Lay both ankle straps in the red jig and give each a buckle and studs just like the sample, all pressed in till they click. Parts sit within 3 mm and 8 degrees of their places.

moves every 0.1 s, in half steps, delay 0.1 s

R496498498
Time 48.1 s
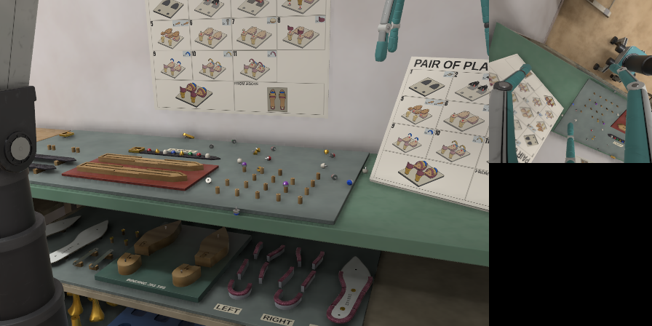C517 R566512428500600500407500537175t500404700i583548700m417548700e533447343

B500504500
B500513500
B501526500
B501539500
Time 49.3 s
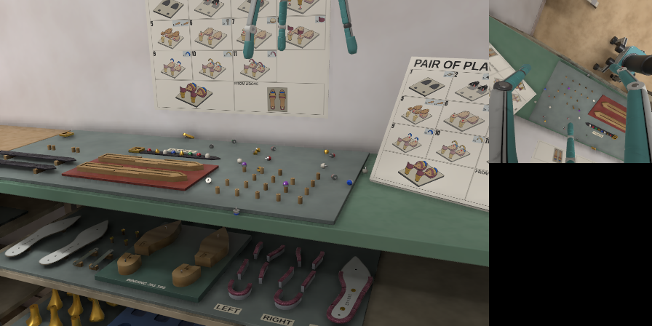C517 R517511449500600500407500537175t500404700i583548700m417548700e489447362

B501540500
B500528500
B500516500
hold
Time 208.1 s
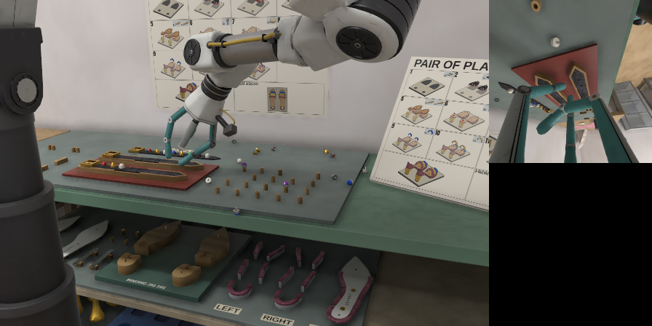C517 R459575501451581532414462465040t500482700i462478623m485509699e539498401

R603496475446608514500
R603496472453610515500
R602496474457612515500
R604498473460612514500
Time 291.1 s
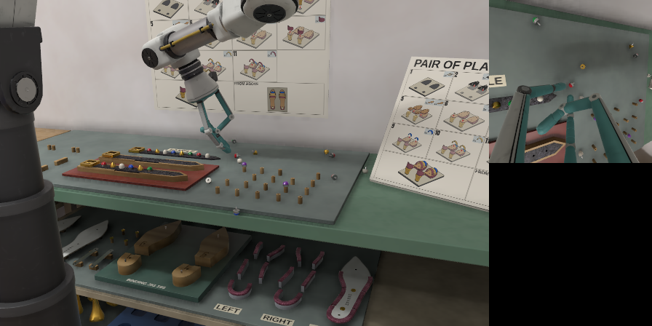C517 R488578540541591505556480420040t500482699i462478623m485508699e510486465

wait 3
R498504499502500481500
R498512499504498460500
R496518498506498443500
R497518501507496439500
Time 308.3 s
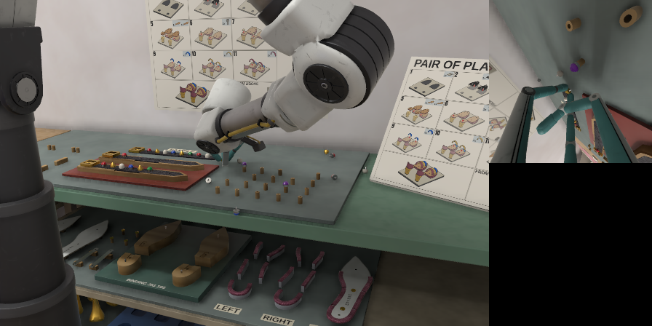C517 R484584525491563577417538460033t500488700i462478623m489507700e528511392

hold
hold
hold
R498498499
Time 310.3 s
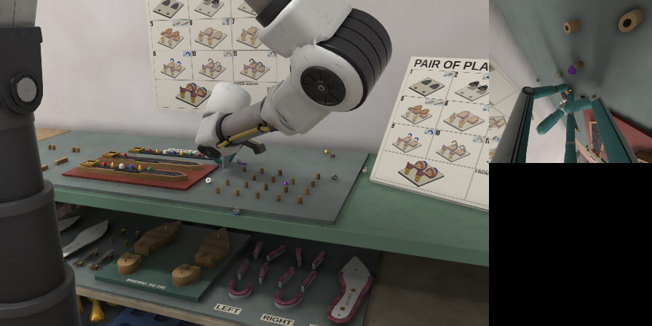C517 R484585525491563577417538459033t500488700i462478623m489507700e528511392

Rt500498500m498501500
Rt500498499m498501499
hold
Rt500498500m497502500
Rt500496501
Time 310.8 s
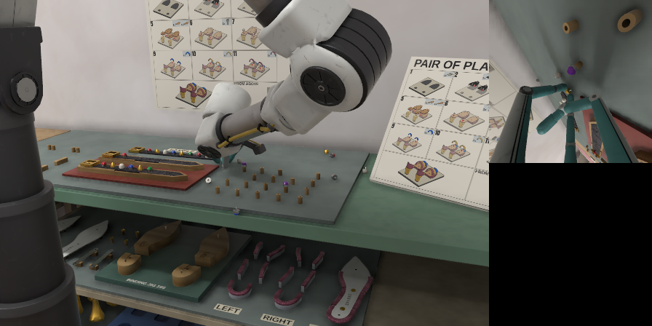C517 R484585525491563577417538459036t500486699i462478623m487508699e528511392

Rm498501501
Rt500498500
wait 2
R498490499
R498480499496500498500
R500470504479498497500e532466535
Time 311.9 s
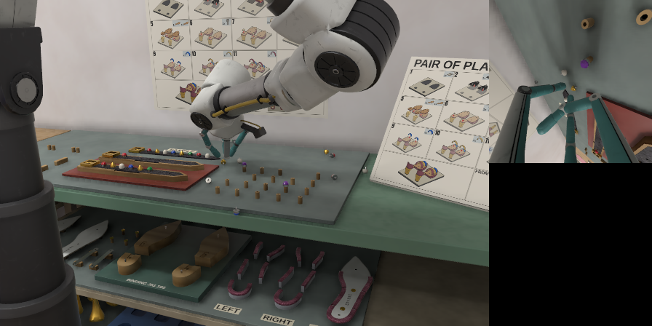C517 R485581526492575566419533452040t500482700i462478623m485509700e533505402

R491484509418488487500
R489484513418490487500
R492484516418490487500
R491488514435492491500
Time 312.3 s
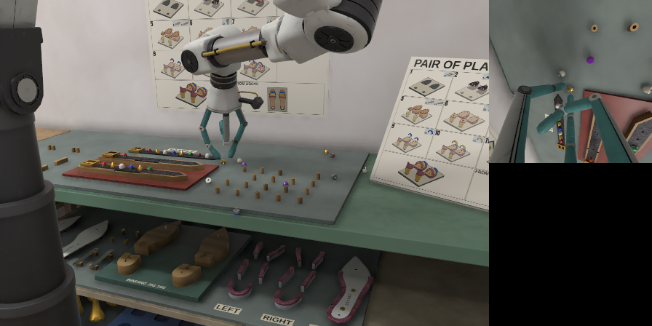C517 R485581526496596529424516437040t500482700i462478623m485509700e533496428

R492496507458496495500
R494508499481498498500
R497514496
R500516496
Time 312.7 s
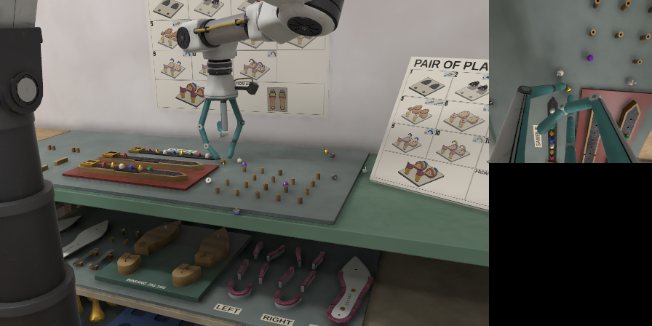C517 R484581526500600500426500432040t500482700i462478623m485509700e526492445

R499516497
hold
hold
hold
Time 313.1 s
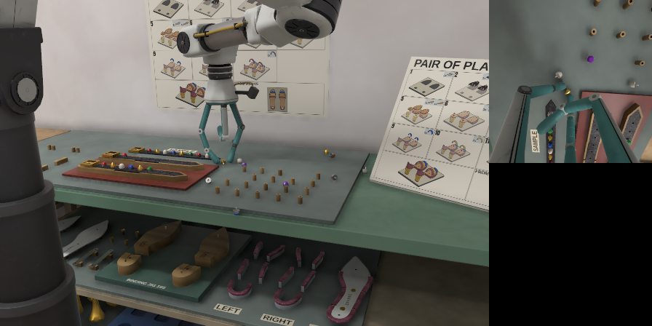C517 R484583526500600500426500432040t500482700i462478623m485509700e525493446

hold
Rt500503500m503498500
hold
Rt500503500m503498500
Rt500503500m503498500
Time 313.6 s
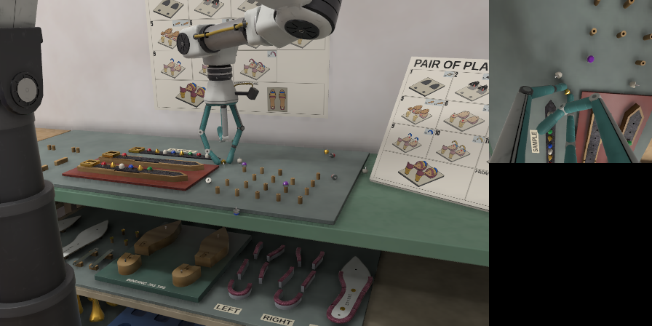C517 R484584526500600500426500432036t500485700i462478623m487507700e525493446

Rt500504500m503498500
Rm503498499
Rt500505499m505497499
Rt500505498m505496498
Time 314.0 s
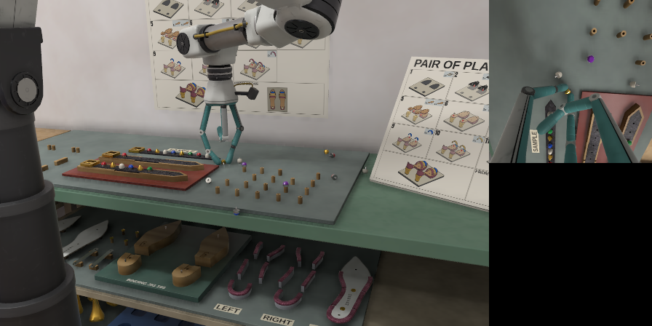C517 R484584526500600500426500432034t500487700i462478623m489507700e525493446

Rm504495498
Rt500505498m503494498
hold
Rt500504499
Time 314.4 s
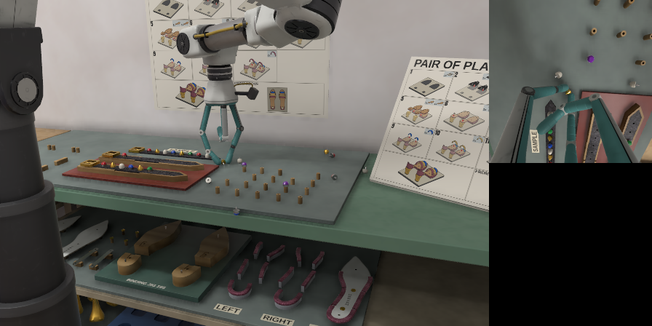C517 R484584526500600500426500432032t500489699i462478623m490508700e525493446

hold
hold
R489486499504498502500
R479474498511496505500
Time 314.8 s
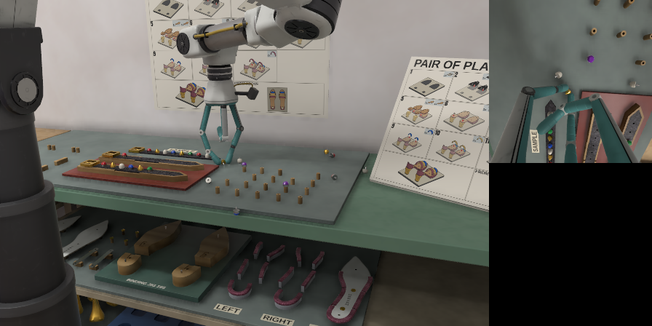C517 R484584526500600500426500432033t500488700i462478623m489507700e525493446

R448464497525492512500
R419462494538488518500
R388468492548484521500
R370474493553484524500
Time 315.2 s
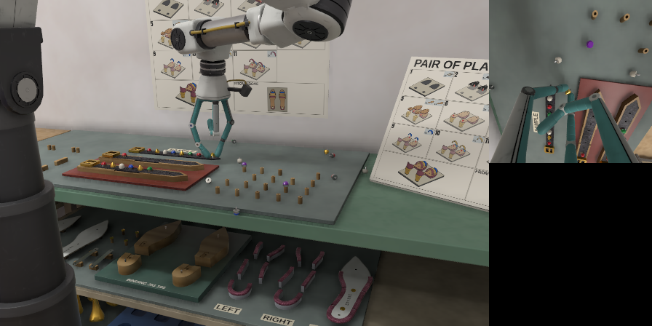C517 R475579526493599513429505429033t500488700i462478623m489507700e528493441

R360482494556484523500
R356490495556484523500
R356496495557484521500
R358502495557484519500
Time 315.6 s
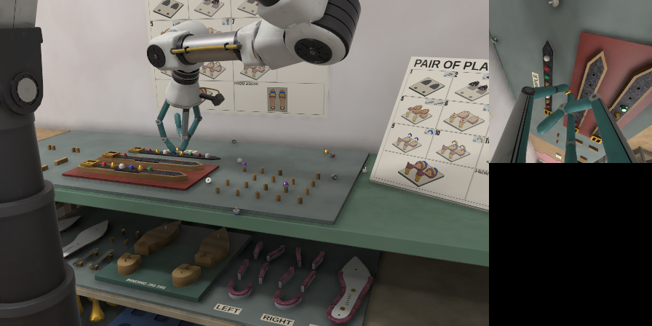C517 R453576527479589540435518427033t500488700i462478623m489507700e528501431

R369510494556486518500
R386514496550488516500
R418520496539492512500
R446520496526494506500
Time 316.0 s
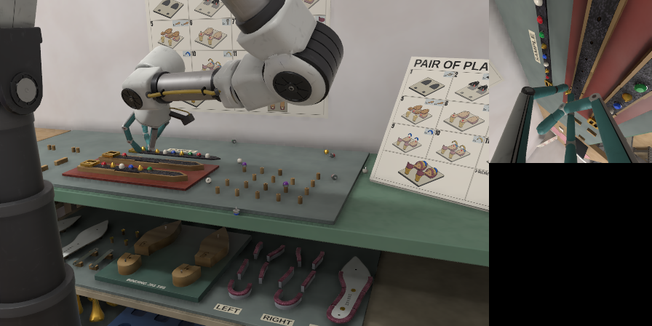C517 R432576528467572562437533429033t500488700i462478623m489507700e520515420

R472516498
R487508498506498501500
hold
hold
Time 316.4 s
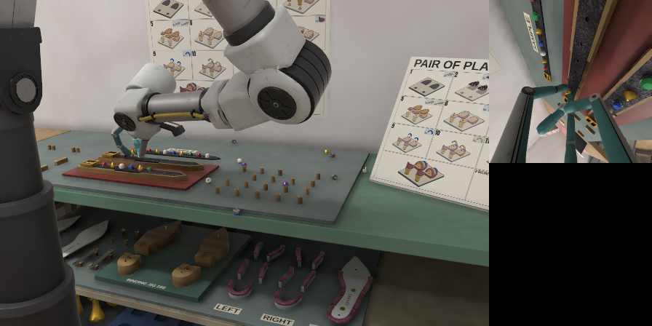C517 R427578528465566567438537431033t500488700i462478623m489507700e515520415

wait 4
R498500499
R496502498502500501500
R496504498
R496504498
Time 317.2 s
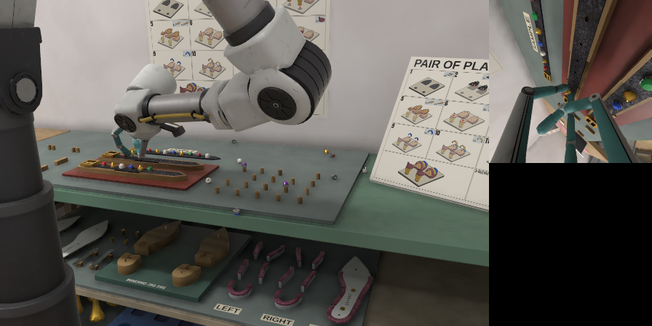C517 R427579528464565567438537431033t500488700i462478623m489507700e515520414

R498506499
R497506501
hold
hold
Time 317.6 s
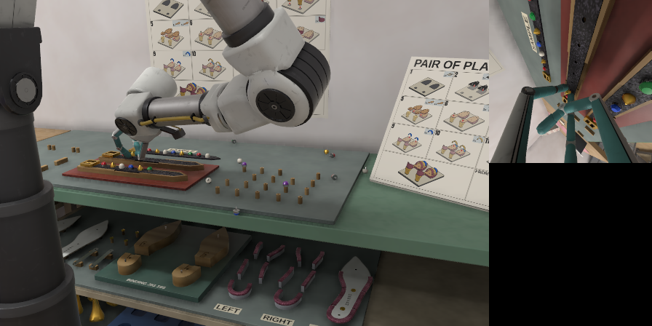C517 R427580528464565567438537431033t500488700i462478623m489507700e514521414

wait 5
Rt500498499m498501499
hold
hold
Rt500497500m496502501
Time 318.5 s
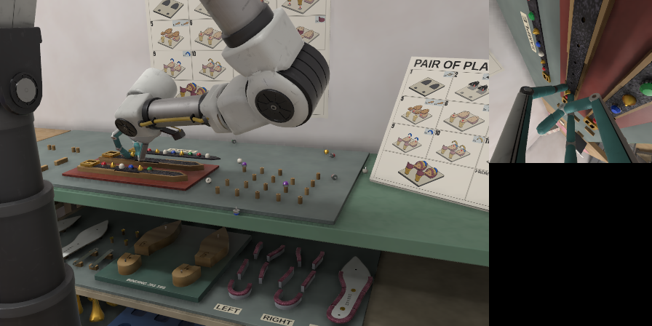C517 R427580528464565567438537431035t500487699i462478623m488508699e514521414

Rt500496501m497501501
Rt500496501
hold
hold
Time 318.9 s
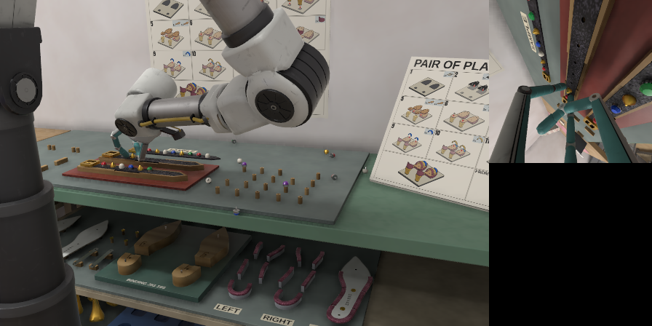C517 R427580528464565567438537431040t500482700i462478623m485509700e514521414

hold
R496486498
R499474497
R507468490494504499500
R522472482485510499500
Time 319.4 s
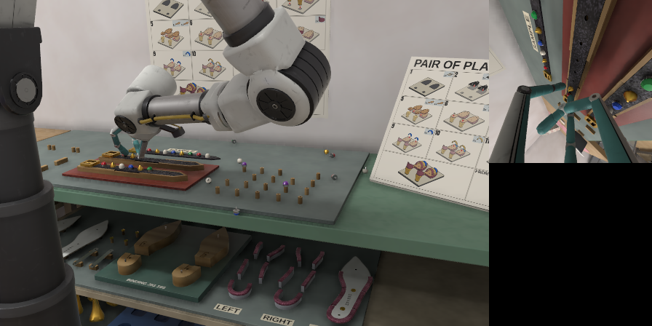C517 R427578528464565567438537431040t500482700i462478623m485509700e514521414

R547476463473520500500
R572482444462530500500
R593484427457536497500
R605486417455540496500
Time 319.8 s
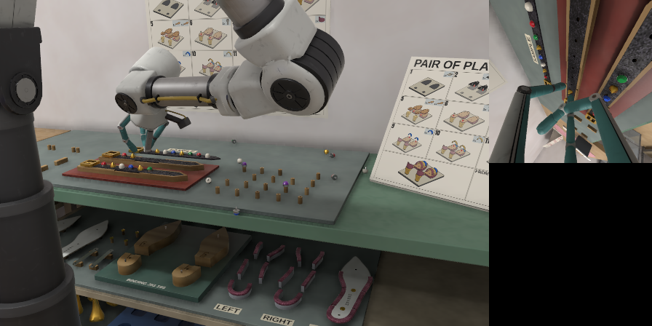C517 R436575522471574561430527434040t500482700i462478623m485509700e519517414

R609490413456542494500
R611494414457544492500
R611496414460546492500
R608498415461546490500
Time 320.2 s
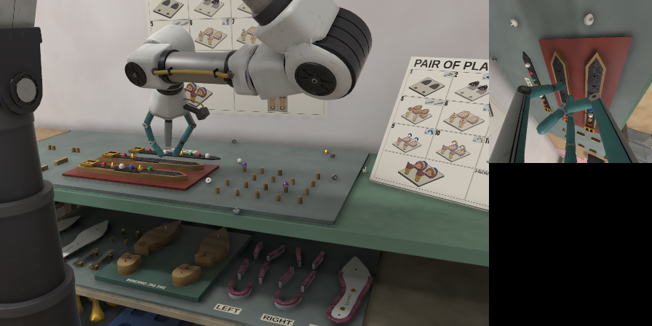C517 R455575507486588546417515447040t500482700i462478623m485509700e527511410

R600500422466546488500
R586504433470542488500
R563506448477532489500
R543506465484522492500
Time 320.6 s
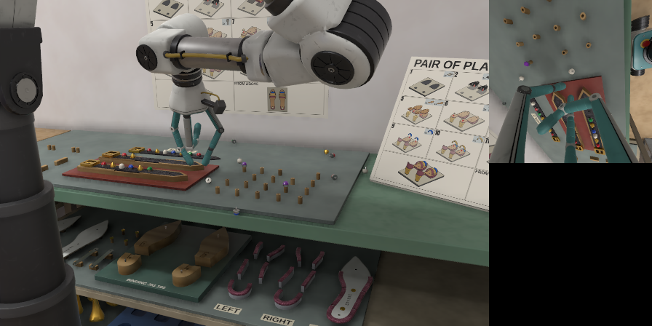C517 R472576494501595531407512466040t500482700i462478623m485509700e532507405

R523504480
R509502491
hold
hold
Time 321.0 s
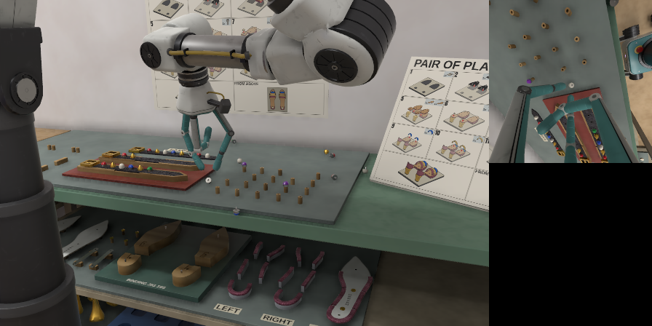C517 R477577491505597526405513472040t500482700i462478623m485509700e533506404

hold
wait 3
R495514496498502499500
R495528493
R494536495498504499500
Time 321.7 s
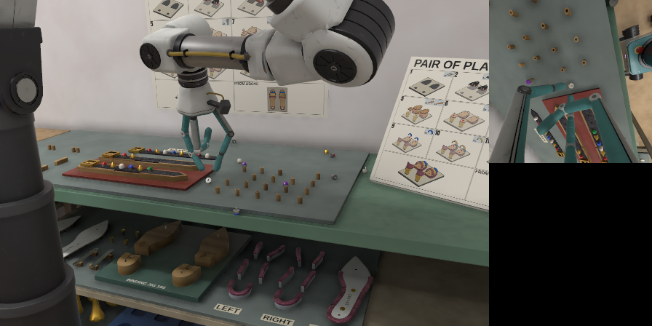C517 R477578491506597525405513473040t500482700i462478623m485509700e532506404

R496532500
R498522504
R499516502
hold
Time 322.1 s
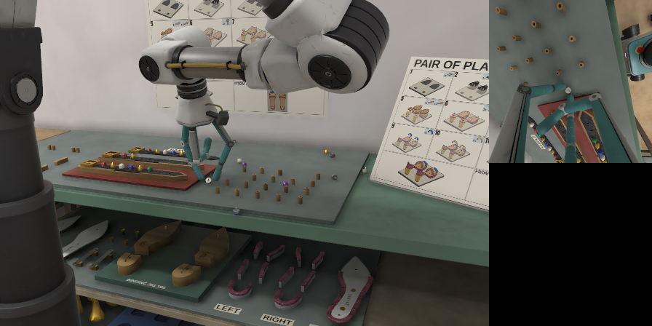C517 R476583491506597524404513474040t500482700i462478623m485509700e531508404

hold
Rm500500499
Rm499500499
Rm499501500
hold
Rt500502501m502499501
hold
Rt500503500
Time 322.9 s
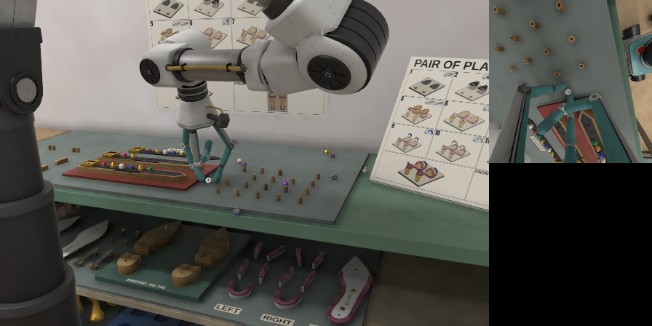C517 R477584491506597525404513474040t500482700i462478623m485509700e530508404

Rt500505499m503499500
Rt500505499m503498500
Rm504498500
Rt500503499m504498499
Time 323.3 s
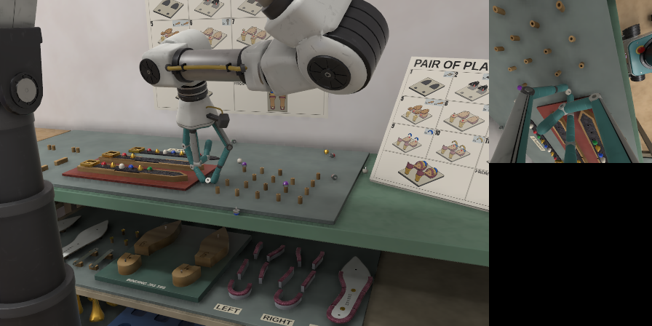C517 R476584491506597525404513474034t500488700i462478623m487507700e530508404

Rt500503499m505497498
Rt500504499m505497498
Rm505496498
Rt500503500
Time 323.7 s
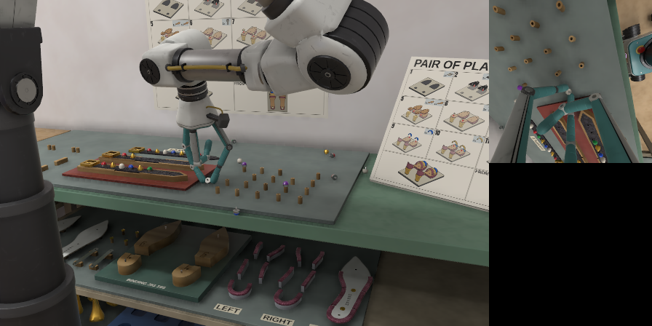C517 R476584491506597525404513474033t500489699i462478623m489507700e530508404

Rm504495499
hold
Rt500503499m503494499
R498496499503500499500
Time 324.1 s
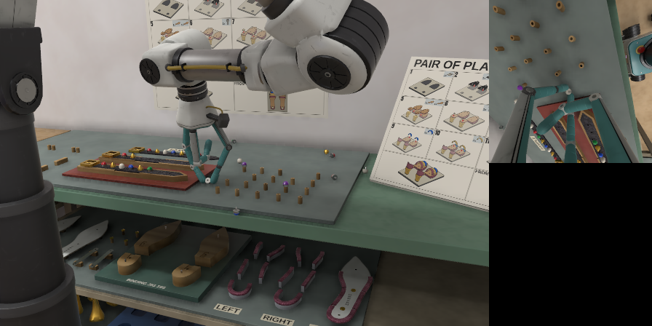C517 R476584491506597525404513474033t500488700i462478623m489507700e530508404

R496488494514502494500
R495482487530506488500
R494486475552512481500
R493498468569516478500
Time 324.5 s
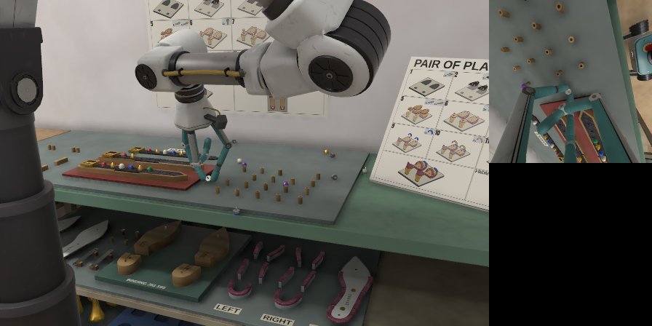C517 R477583490510594533404519477033t500488700i462478623m488506701e530509401

R491508464577516475500
R489520468568512480500
R486524473553506483500
R488520483533502492500
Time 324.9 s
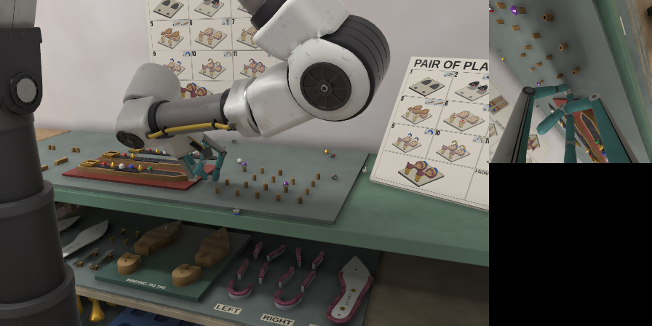C517 R477583487525573563406535496033t500488700i462478623m488506701e526513385

hold
hold
R498500499503500499500
hold
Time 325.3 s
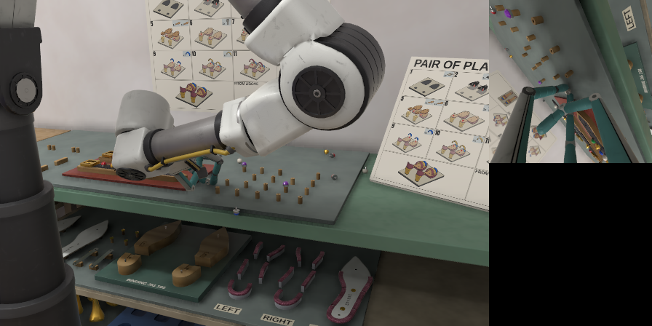C517 R477584486527566571407537500033t500488700i462478623m488506701e523514380

hold
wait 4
R498500499497500501500
R498504499496500500500
hold
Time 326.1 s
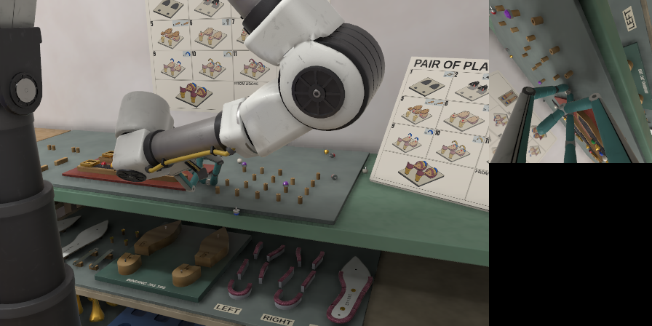C517 R477585486527566571407537500033t500488700i462478623m488506701e523514380

R498504499497500501500
hold
hold
Rt500502499m504499499
Rm505499499
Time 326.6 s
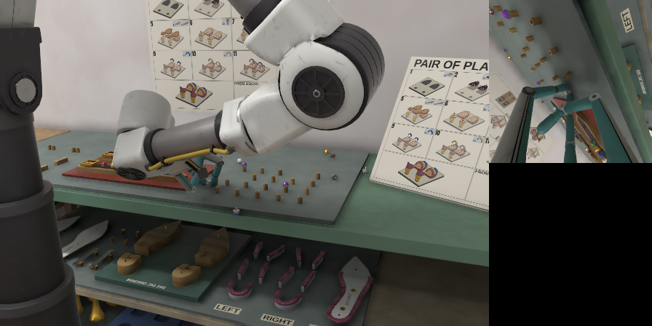C517 R477585486526567570407537499033t500488700i462478623m488506701e523514380

Rm506499499
Rm507500498
Rt500498499m500502499
Rm499503499
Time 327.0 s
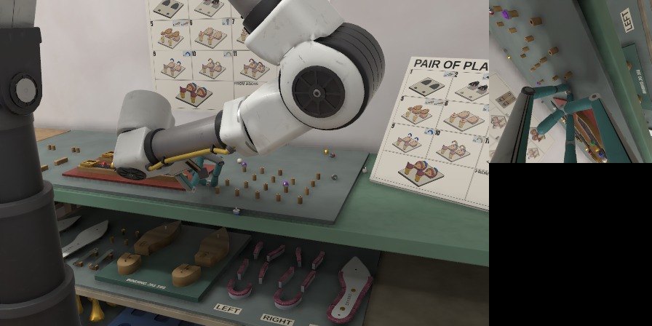C517 R477585486526567570407537500033t500488700i462478623m488507701e523514380

Rm498503500
Rt500497500m498503501
Rt500496501
Rt500496501m499502501
